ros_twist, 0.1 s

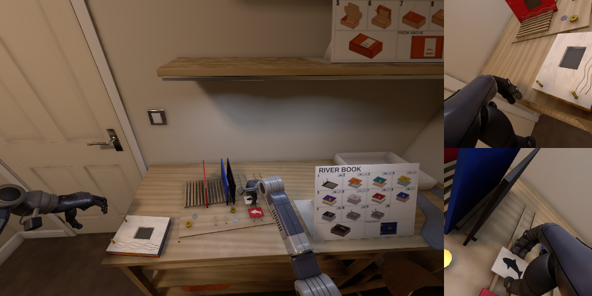R 590 -203 31, 0 0 -100, 100 4 0, 38, tips 15 19 124, 23 71 125, 7 72 125, -10 41 66, -21 39 59. L 504 438 117, 0 0 -100, -72 70 0, 64, tips 15 -7 125, 24 -86 125, 6 -86 125, -10 -41 66, -21 -39 60. Base. Camera 121 -8 665, 82 -9 -57, -11 -99 0

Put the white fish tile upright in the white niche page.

right_twist: {linear: {x: 0.000, y: 0.000, z: 0.000}, angular: {x: 0.00, y: 0.00, z: 0.00}}
right_gripper: {position: 0.027}
right_thumb: {thumb_x: 0.000, thumb_y: 0.018, thumb_z: 0.000}
right_index: {index_x: 0.002, index_y: -0.012, index_z: 0.000}
right_middle: {middle_x: 0.000, middle_y: -0.012, middle_z: -0.002}
right_ring: {ring_x: 0.000, ring_y: 0.000, ring_z: -0.020}
right_little: {little_x: -0.009, little_y: 0.009, little_z: -0.015}
left_twist: {linear: {x: 0.000, y: 0.000, z: 0.000}, angular: {x: 0.00, y: 0.00, z: 0.00}}
left_gripper: {position: 0.063}
left_thumb: {thumb_x: 0.000, thumb_y: 0.000, thumb_z: 0.000}
left_index: {index_x: 0.000, index_y: 0.000, index_z: 0.000}
left_middle: {middle_x: 0.000, middle_y: 0.000, middle_z: 0.000}
left_ring: {ring_x: 0.000, ring_y: 0.000, ring_z: 0.000}
left_little: {little_x: 0.000, little_y: 0.000, little_z: 0.000}
cmd_vel: {linear: {x: 0.000, y: 0.000}, angular: {z: 0.00}}
